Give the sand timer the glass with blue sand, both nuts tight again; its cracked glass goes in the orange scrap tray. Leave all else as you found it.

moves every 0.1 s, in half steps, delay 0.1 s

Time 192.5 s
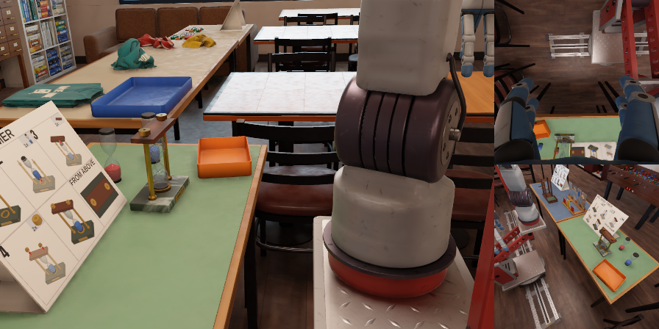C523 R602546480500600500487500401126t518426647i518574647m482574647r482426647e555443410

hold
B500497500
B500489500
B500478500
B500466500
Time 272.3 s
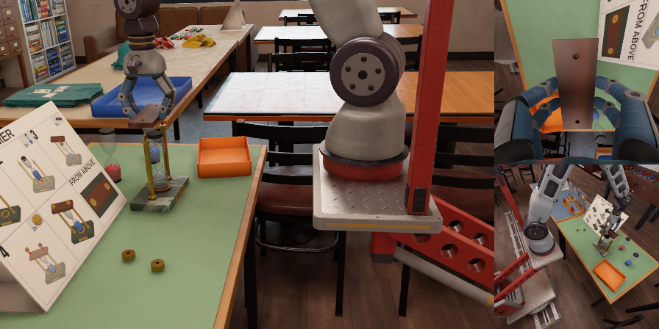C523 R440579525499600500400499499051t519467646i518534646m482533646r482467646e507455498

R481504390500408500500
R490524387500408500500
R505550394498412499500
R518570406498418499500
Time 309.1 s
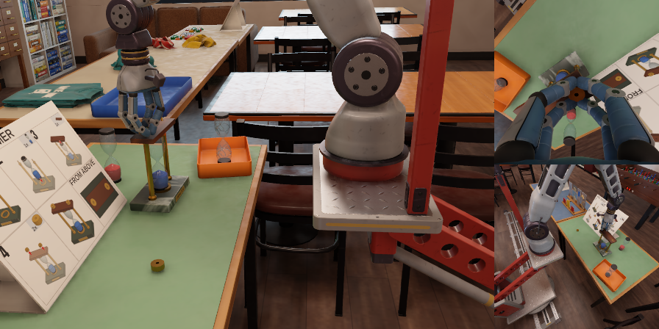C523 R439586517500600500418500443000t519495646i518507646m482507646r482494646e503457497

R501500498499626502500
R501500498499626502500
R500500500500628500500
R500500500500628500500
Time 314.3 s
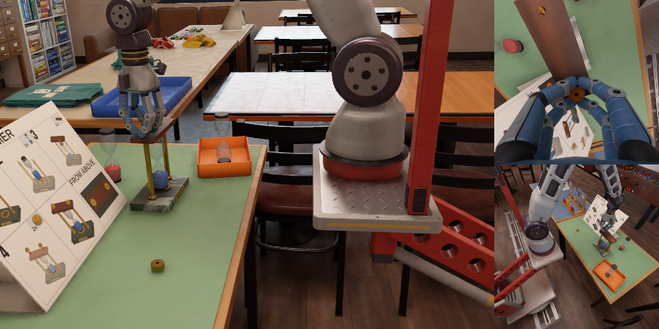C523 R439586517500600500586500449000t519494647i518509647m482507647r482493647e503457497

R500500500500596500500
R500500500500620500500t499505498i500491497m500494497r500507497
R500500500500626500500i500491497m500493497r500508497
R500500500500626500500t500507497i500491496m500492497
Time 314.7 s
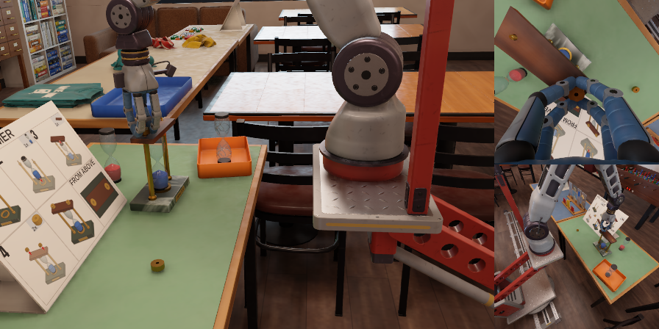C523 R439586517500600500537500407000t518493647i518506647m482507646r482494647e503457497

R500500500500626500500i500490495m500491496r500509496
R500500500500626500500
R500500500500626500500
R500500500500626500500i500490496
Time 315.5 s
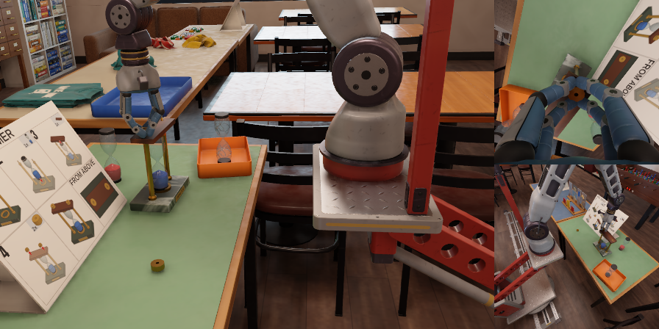C523 R439586517500600500401500485000t519494647i518505647m482507646r482494647e503457497

R501500498500626500500
R501500498500626500500
R501500498500626500500
R501500498500626500500
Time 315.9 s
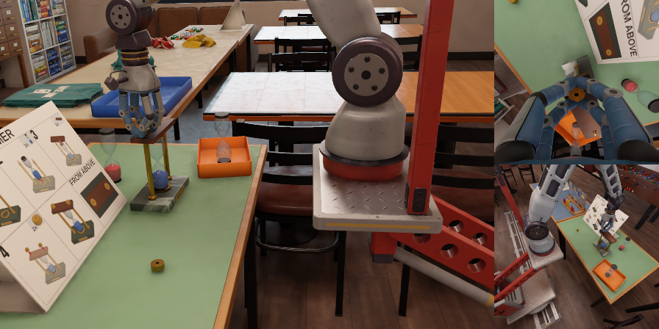C523 R439586517500600500427500568000t519494647i518506647m482507647r482495647e503457497

R501500498500626500500
R501500498500626500500
R500500500500626500500
R500500500500626500500
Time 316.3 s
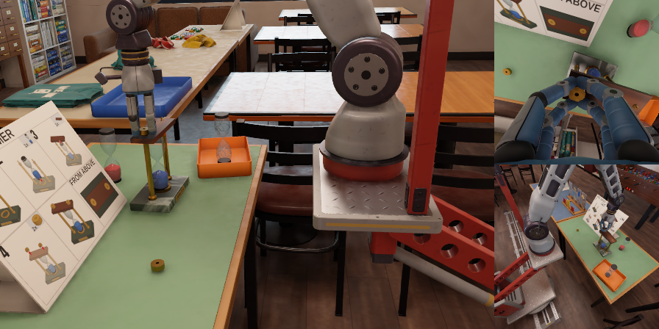C523 R439586517500600500507500600000t519494647i518506647m482507647r482495647e503457497

R501500498500626500500
R501498498500626500500
R501500498500626500500
R501500498500626500500t500503498i500495497m500496498r500504498
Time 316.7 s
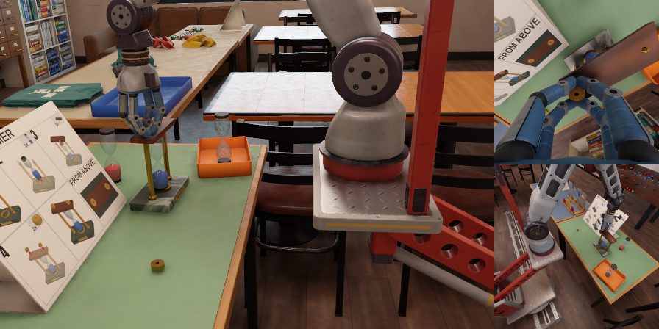C523 R439586517500600500582500557000t519494647i518506647m482507646r482495647e503457497

R498500499500618500500t500495499i500504499m500504499r500495499
R498498499500576500500t500490500i500511500m500510500r500489500
R498498499500532500500i500512500r500488500
Rt500493500i500511500m500508501r500490501
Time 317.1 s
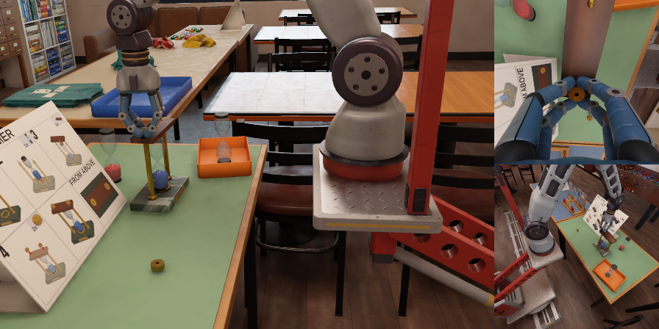C523 R439586517500600500600500493009t519487647i518511647m482512646r482489646e503457497

Rt500498500i500505500r500496500
R500500500500490500500i500501500m500501500
R500500500500450500500i500499500r500501500
R502500501500404500500
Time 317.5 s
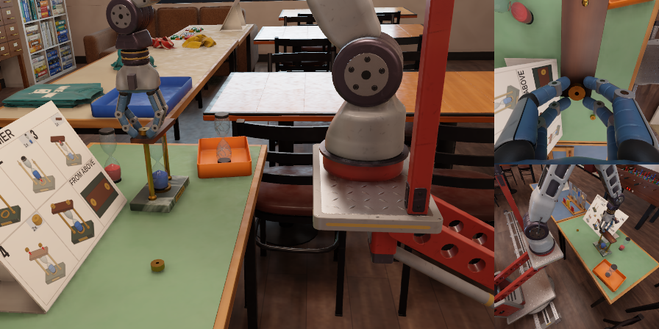C523 R439586517500600500600500498019t519483647i518518646m482517647r482482646e503457497

R502500501500380500500
R500500500500374500500
R500500500500374500500
R500500500500374500500
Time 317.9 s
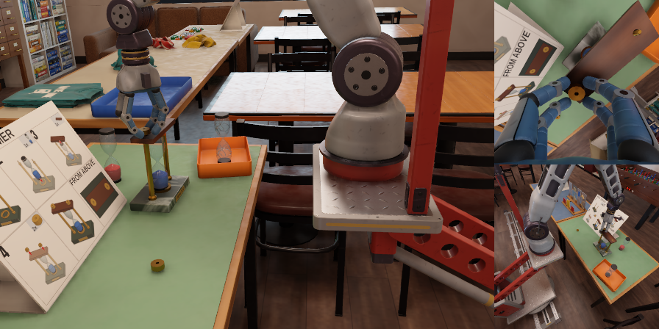C523 R439586517500600500568500573018t519483647i518517646m482517647r482483647e503457497

R500500500500374500500
R500500500500374500500
R500500500500374500500
R500500500500374500500
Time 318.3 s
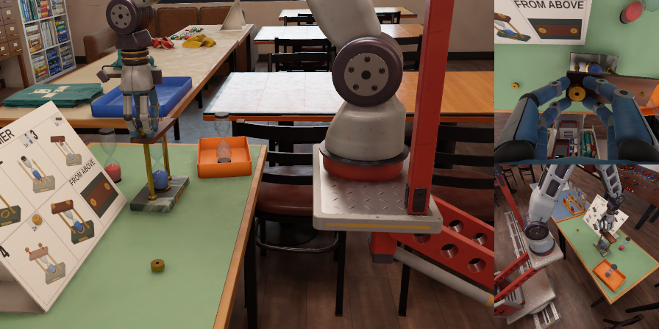C523 R439586517500600500486500599018t519483647i518517646m482517647r482483647e503457497

R500500500500374500500
R500500500500374500500
R500500500500374500500
R500500500500374500500
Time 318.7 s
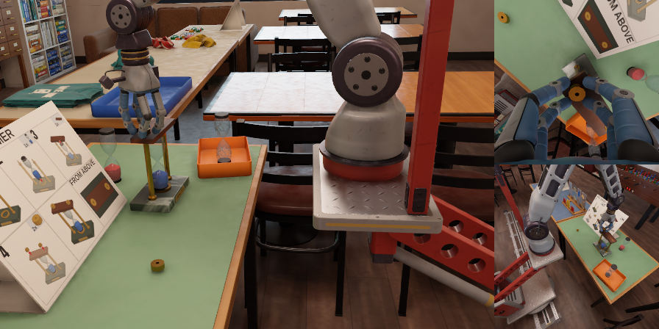C523 R439586517500600500414500550018t519483647i518517646m482517647r482483647e503457497

R500500500500374500500
R500500500500374500500
R500500500500374500500
R500500500500374500500
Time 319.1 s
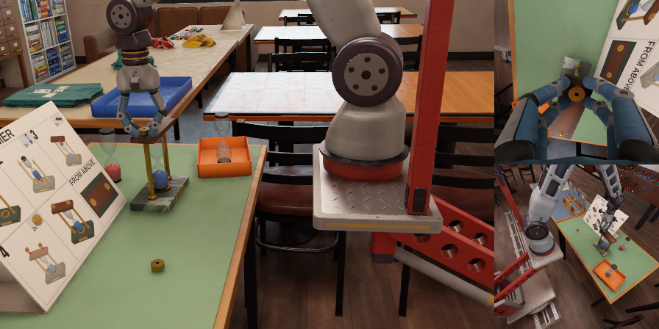C523 R439586517500600500407500464018t519483647i518517646m482517647r482483647e503457497

R500500500500374500500
R500500500500374500500t500502500i500499500m500498500r500502500
R500500500500374500500t500505500i500495500m500495500r500505500
R500500500500376500500t500505500
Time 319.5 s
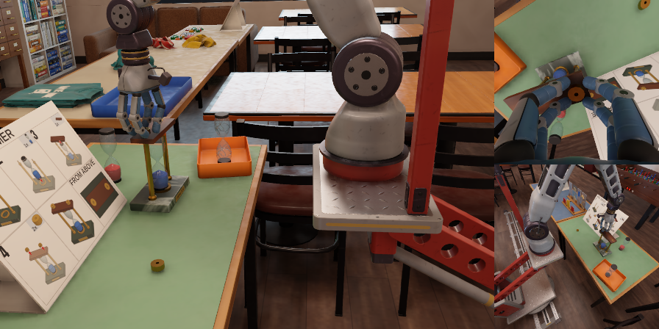C523 R439586517500600500470500405017t519484647i518517646m482516647r482484647e503457497

R500500500500376500500t500505500i500495500m500495500r500505500
R500500500500374500500t500505500i500495500m500495500r500505500
R500500500500374500500t500505500i500495500m500495500r500505500
R500500500500382500500t499505500i500495500m500495500r500505500
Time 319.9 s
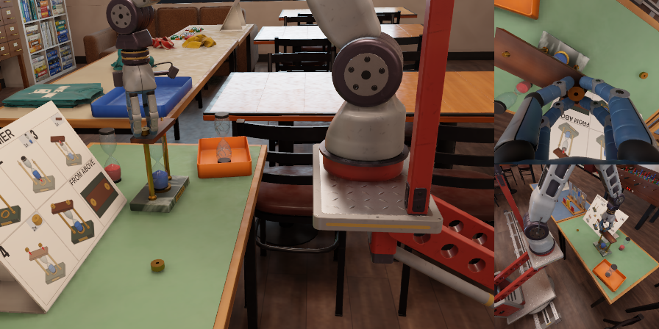C523 R439586517500600500555500417004t519491647i518511647m482510647r482490647e503457497

R500500500500424500500t499504500i500495500m500495500r500506500
R500500500500468500500t499501500i500497500m500498500r500502500
Rt500503498i500494497m500495497r500506497
Rt500507497i500489496m500490496r500511495
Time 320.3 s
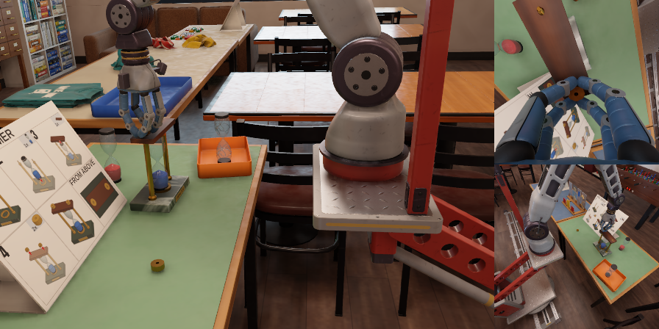C523 R439586517500600500587500450000t519494647i518508647m482507647r482492648e503457497

R498502499502510501500i500490496
R500500500500550500500t499505498i500493497m500494498r500508497
R500500500500596500500
R500500500500620500500t499505498i500492497m500493497r500508497
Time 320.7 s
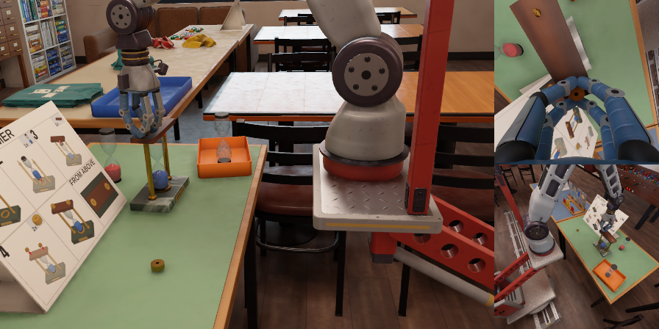C523 R439586517500600500573500431000t519495647i518507647m482506647r482493647e503457497

R500500500500626500500t500506497i500491496m500492496r500509496
R500500500500626500500t500507497m500491496r500510496
R500500500500626500500
R500500500500626500500
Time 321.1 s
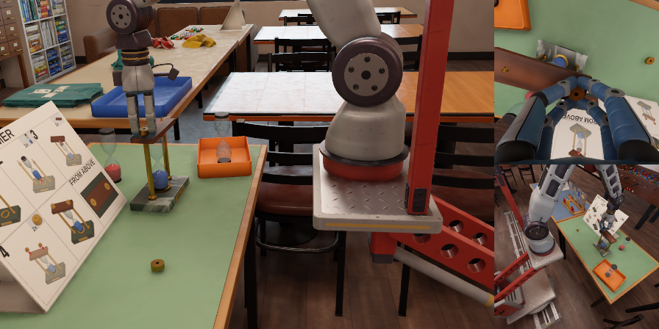C523 R439586517500600500493500400000t519495647i518507647m482506646r482494647e503457497

R500500500500626500500
R501500498500626500500
R501500498500626500500
R501500498498626499500
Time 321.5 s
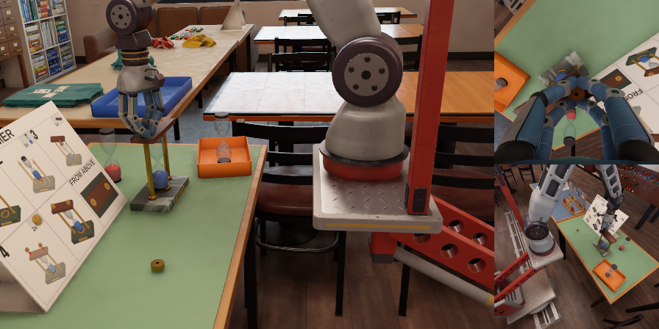C523 R439586517500600500418500443000t519495647i518507647m482506647r482494647e503457497

R500500500498626499500
R501500498500626500500
R501500498500626500500
R501500498500626500500
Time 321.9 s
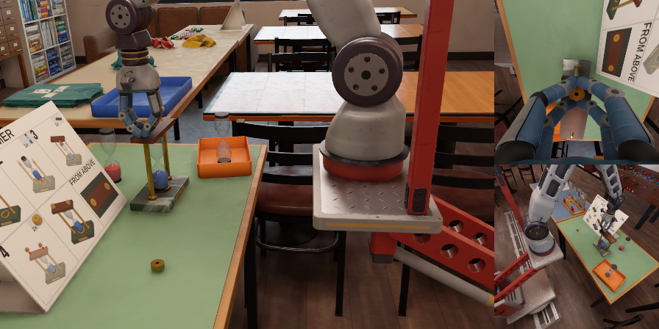C523 R439586517500600500404500529000t519495647i518507647m482506647r482494647e503457497

R500500500500628500500
R501500498500628500500
R501500498500626500500
R500500500500626500500i500490496
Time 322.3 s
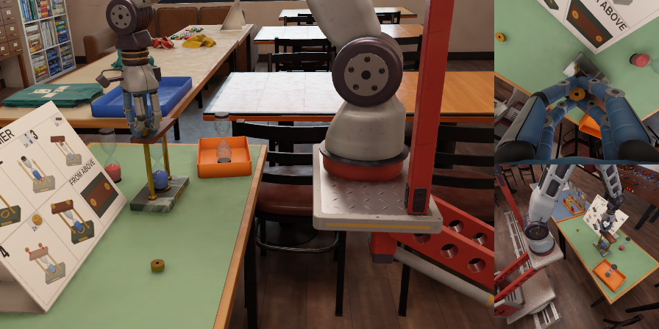C523 R439586517500600500464500593000t519496646i518508647m482506647r482494647e503457497

R500500500500626500500
R500500500500626500500
R501500498500626500500
R501500498500626500500
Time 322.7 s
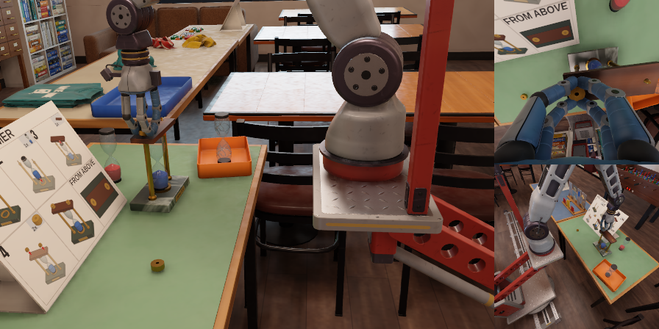C523 R439586517500600500550500587000t519496647i518508647m482506647r482494647e503457497

R500498500500626500500t499506497m500491496r500509496
R500500500501626498500t499502498i500495497m500496497r500504497
R500500500501618498500t499494500i500503499m500504499r500496499
R498498499500576500500t499489500i500509500m500510500r500490500
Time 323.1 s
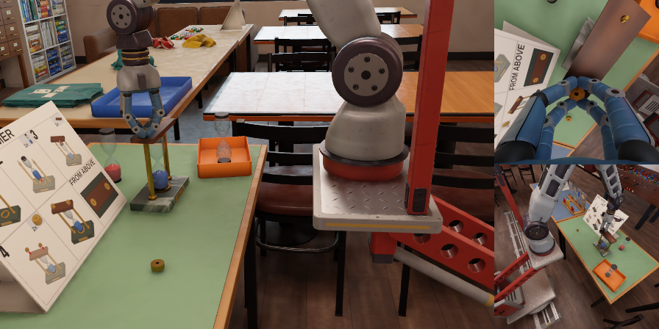C523 R439587517500600500599500516000t519494646i518507647m482506646r482494647e503457497

R500498500500530500500t499488500i500510500m500510500r500489500
R500500500500506500500t500491500i500509501m500508501r500491501
Rt500497500i500504500r500496500
Ri500501500r500499500
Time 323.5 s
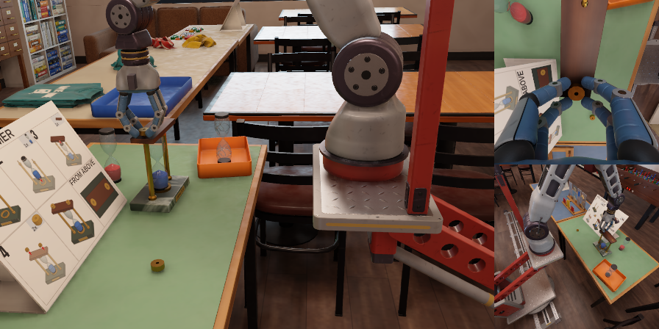C523 R439586517500600500600500492019t518482646i518517647m482516646r482483647e503457497

R500500500500492500500t500501500
R500500500500450500500
R500500500500404500500
R500500500500380500500
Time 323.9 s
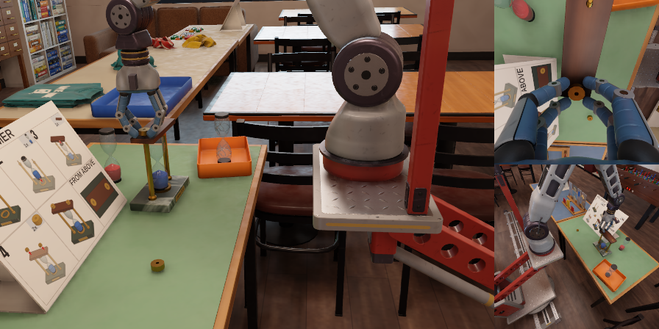C523 R439586517500600500599500515019t518483646i518518647m482517647r482483647e503457497

R500500500500374500500
R500500500500374500500
R500500500500374500500
R500500500500374500500
